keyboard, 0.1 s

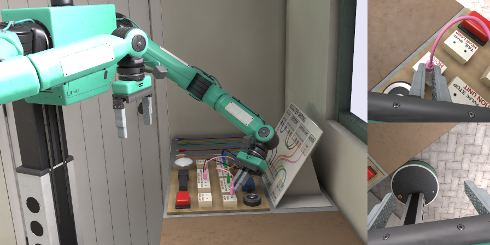R -136 296 1026, 0 100 0, -43 0 -90, 110. L 143 615 1327, -60 69 -41, -56 0 83, 11. Base. Camera 671, -1 27 96, 100 5 0

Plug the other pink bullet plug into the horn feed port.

L> f2 x11
